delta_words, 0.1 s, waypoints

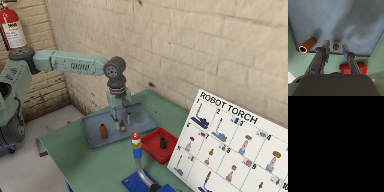R -132 616 836, 0 100 0, 88 0 47, 38. Base. Camera 673, -3 51 86, 100 7 0

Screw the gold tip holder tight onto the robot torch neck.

R down 32 tipaway 0 B500500500
